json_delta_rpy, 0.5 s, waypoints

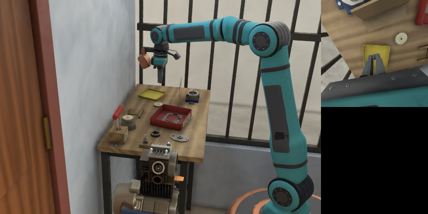R 587 -511 93, 0 0 -100, 21 98 0, 9. Base. Camera 590 1138 712, 0 -91 -42, -100 -1 3

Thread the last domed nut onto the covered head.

{"arm": {"position": {"x": 3.7, "y": 157.6, "z": 48.9}, "rotation": {"roll": 0.2, "pitch": -0.1, "yaw": 48.0}, "grip": 0.00}}
